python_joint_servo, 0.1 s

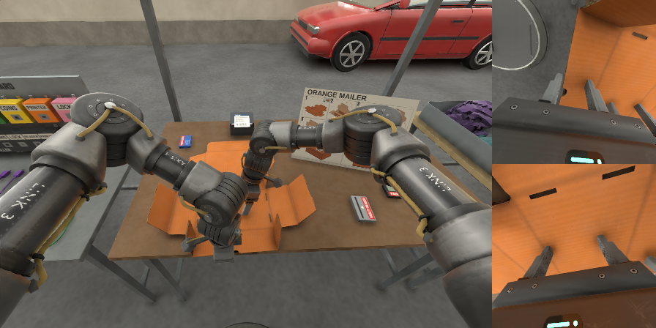R joints 86 10 -107 80 -61 3 71, 551 -41 17, 0 21 -98, -100 1 0, 86. L joints 93 -4 -117 118 -69 -18 120, 384 27 26, 18 0 -98, 98 -1 18, 44. Torso joints 698. Base. Camera 129 -8 617, 71 -7 -70, -9 -100 0
right.servo_j([1.499, 0.178, -1.863, 1.398, -1.057, 0.053, 1.238])
right.gripper.move(0.086)
left.servo_j([1.630, -0.075, -2.039, 2.055, -1.209, -0.311, 2.089])
left.gripper.move(0.044)
torso.move(0.698)
base.move(0.000, 0.000, 0.000)

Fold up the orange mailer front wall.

right.servo_j([1.481, 0.173, -1.872, 1.380, -1.042, 0.047, 1.225])
left.servo_j([1.616, -0.069, -2.048, 2.031, -1.200, -0.318, 2.059])
